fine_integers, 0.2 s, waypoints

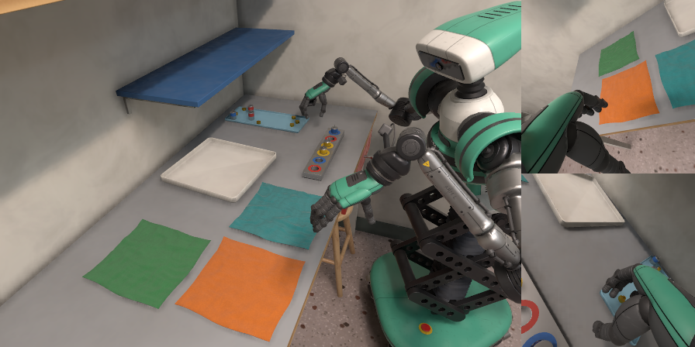R 468 -446 90, 0 1 -100, 99 10 0, 45, tips 15 17 124, 24 77 125, 7 77 125, -10 40 66, -22 39 60. L 473 365 223, 0 0 -100, -100 0 0, 96, tips 15 12 123, 21 -106 124, 4 -106 125, -12 -107 122, -28 -104 102. Base. Camera 601 972 760, 6 -83 -56, -100 -4 -5
46754,-44585,9029,-20993,-23246,-146,4502,1487,1677,12446,2374,7674,12528,668,7684,12496,-1013,4050,6608,-2174,3884,5978,47258,36504,22332,22216,-22204,-5,9600,1510,1205,12307,2108,-10570,12422,402,-10623,12529,-1249,-10689,12154,-2809,-10438,10221,0,0,0

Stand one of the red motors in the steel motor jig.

55254,-48521,9058,-23803,-20485,-63,4533,1498,1629,12444,2371,7613,12525,671,7678,12500,-1017,4056,6612,-2149,3879,5983,47256,36527,22338,22212,-22202,-4,9600,1510,1205,12307,2108,-10570,12422,402,-10623,12529,-1249,-10690,12154,-2809,-10438,10221,24,-2,10
